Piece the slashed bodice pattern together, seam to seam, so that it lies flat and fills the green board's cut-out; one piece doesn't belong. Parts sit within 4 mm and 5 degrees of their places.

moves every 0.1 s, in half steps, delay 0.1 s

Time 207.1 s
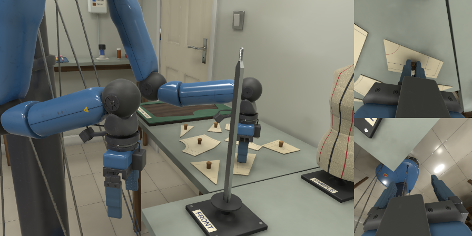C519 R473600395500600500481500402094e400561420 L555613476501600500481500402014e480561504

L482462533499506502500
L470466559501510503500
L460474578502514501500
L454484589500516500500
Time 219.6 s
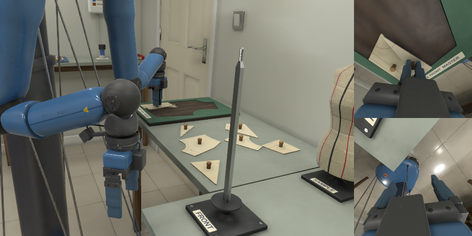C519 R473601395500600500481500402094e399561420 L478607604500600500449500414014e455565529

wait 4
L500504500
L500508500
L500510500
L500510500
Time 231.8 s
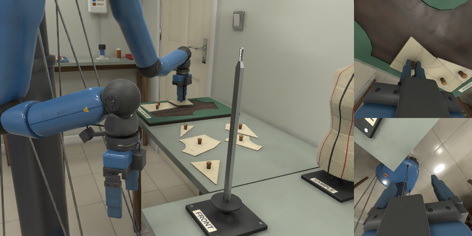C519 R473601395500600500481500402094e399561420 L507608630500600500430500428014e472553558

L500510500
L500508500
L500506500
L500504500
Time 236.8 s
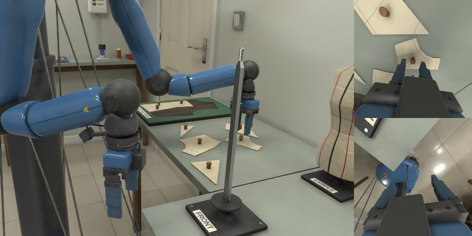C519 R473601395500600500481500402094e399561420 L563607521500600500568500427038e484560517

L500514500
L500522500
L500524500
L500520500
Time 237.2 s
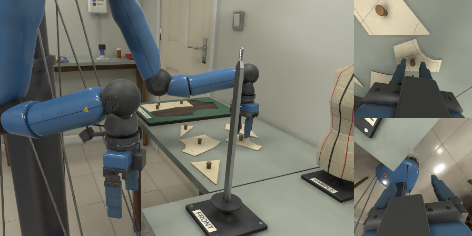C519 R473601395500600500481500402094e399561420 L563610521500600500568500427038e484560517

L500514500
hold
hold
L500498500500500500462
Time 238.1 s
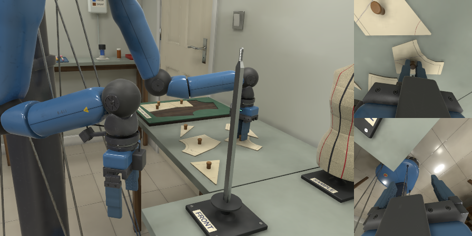C519 R473601395500600500481500402094e399561420 L563613521500600500568500427015e483560517

hold
hold
L500492500
L498480504
L493466512500502500500
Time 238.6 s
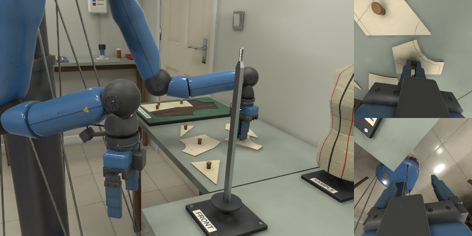C519 R473601395500600500481500402094e399561420 L563612521500600500568500427014e484560517

L487454525500506500500
L472454546500510500500
L461462568500514500500
L453476582502518501500
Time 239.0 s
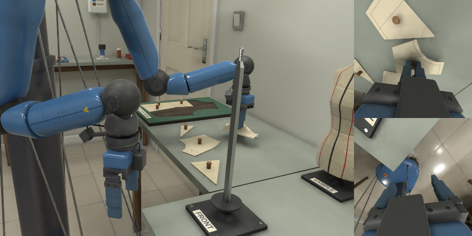C519 R473601395500600500481500402094e399560420 L558603529501600500564499423014e482561519

L449488589502522501500
L446496591500522500500
L448500592500520500500
L448500592502520501500
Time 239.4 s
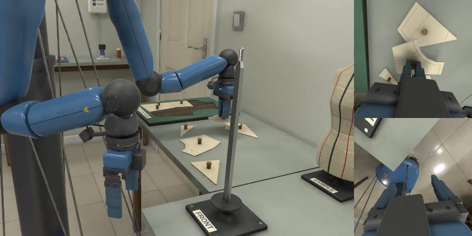C519 R473601395500600500481500402094e399561420 L547600549501600499551499414014e475563523

L449500590502522501500
L449500590502522501500
L448500592502520501500
L448500592502520501500
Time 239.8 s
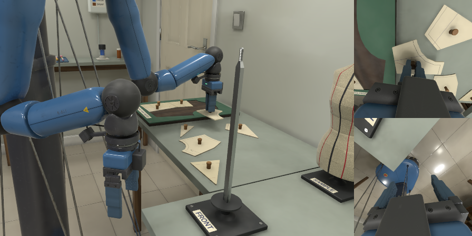C519 R473601395500600500481500402094e399561420 L536600569500600500536500407014e471563527

L449500590502520501500
L449500590500522500500
L450502591500522500500
L454506584502518501500
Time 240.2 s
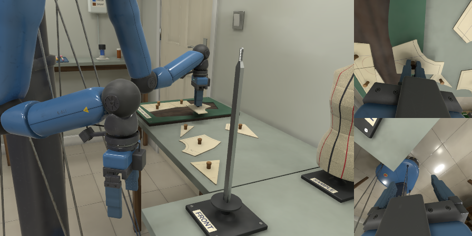C519 R473601395500600500481500402094e399561420 L524600589501600499520499402014e469563533

L459512571502516501500
L469520553502514501500
L479524539502508501500
L489520521500504500500
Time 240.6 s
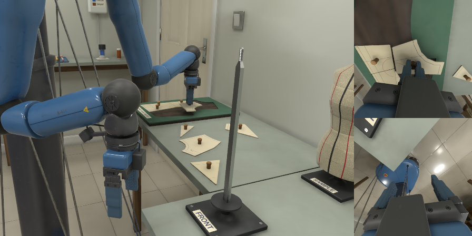C519 R473600395500600500481500402094e399561420 L516604603500600500509500400014e469561540

L495516509
hold
L501502498
L501500498
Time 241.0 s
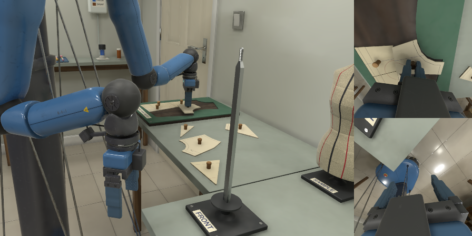C519 R473601395500600500481500402094e399561420 L515607605500600500508500400014e469561541

hold
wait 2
L500504500
L502508501
L500510500
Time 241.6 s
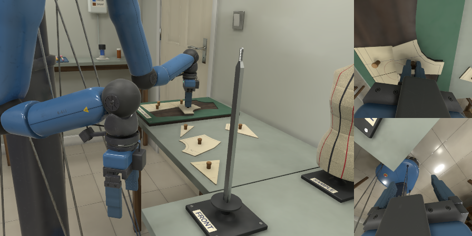C519 R473601395500600500481500402094e399561420 L515608605500600500508500400014e469561541

L500510500
L500510500
L500506500
hold
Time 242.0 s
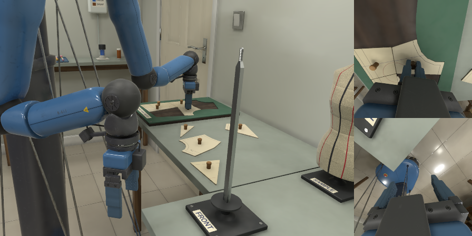C519 R473601395500600500481500402094e399561420 L515610605500600500508500400014e469561541

hold
L500500500500500500524
hold
hold
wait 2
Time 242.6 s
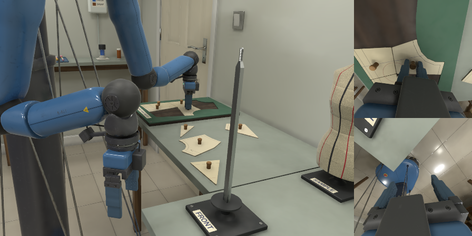C519 R473601395500600500481500402094e399561420 L515610605500600500508500400029e469561541

hold
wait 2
L500492500
L502482496
L511470488
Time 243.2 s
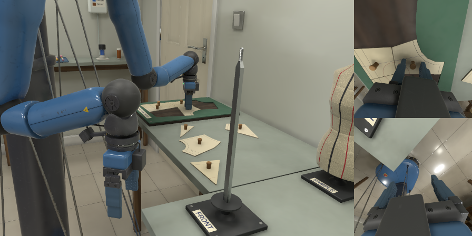C519 R473601395500600500481500402094e399561420 L515609605500600500508500400038e469561541

L524462477
L543470459
L558482443500498500500
L567492432
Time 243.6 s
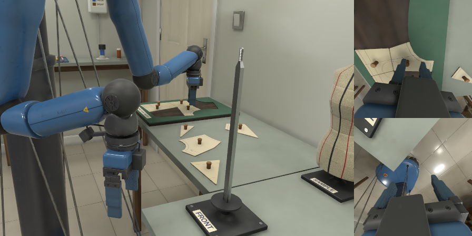C519 R473600395500600500481500402094e399560420 L520603600500600500508500400038e471561540

L571498427500498500500
L574500427500498500500
L573500428
L573500428498498499500
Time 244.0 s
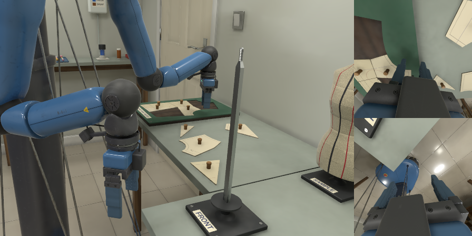C519 R473601395500600500481500402094e399561420 L536602584500600501510501400038e475561535

L573500428
L573502428500498500500
L571504427500498500500
L566504433499498497500
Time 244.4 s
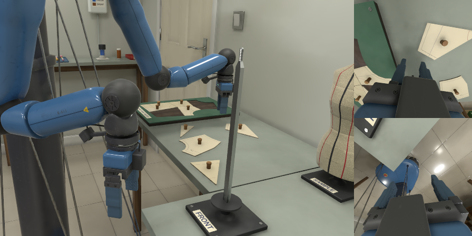C519 R473600395500600500481500402094e399561420 L552602568499600501511501401038e483559532

L557508442499498497500
L544512456
L533514468
L519514481
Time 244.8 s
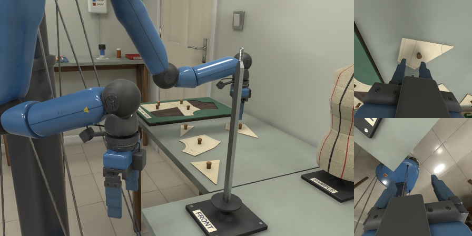C519 R473601395500600500481500402094e399561420 L565604555500600501513501401038e490556529

L510512490500498500500
L504506497
L500502500
hold
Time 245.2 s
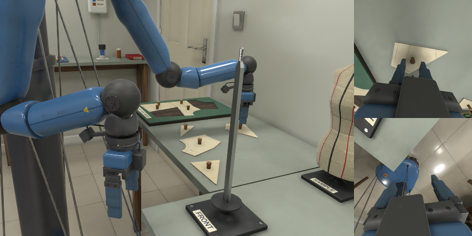C519 R473601395500600500481500402094e399561420 L568607553500600501513501401038e492555528

hold
L499506502
L501514503
L502520501
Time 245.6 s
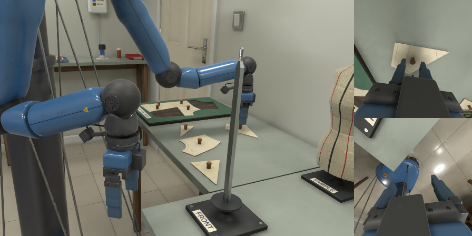C519 R473601395500600500481500402094e399560420 L568608553500600501513501401038e492555528

L500522500
L498520499
L500514500
hold
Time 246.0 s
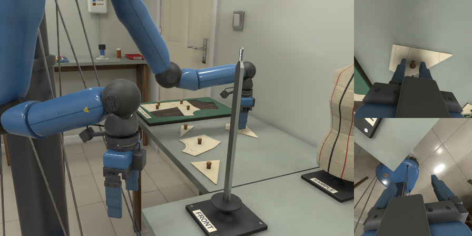C519 R473601395500600500481500402094e399561420 L568613553500600501513501401038e492555528

hold
L500500500500500500462
L500500500
hold
hold
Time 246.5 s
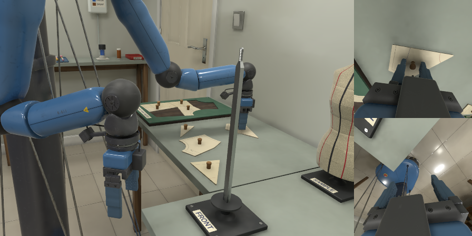C519 R473601395500600500481500402094e399561420 L568613553500600500513500401038e492555529

hold
hold
hold
hold
L499490502
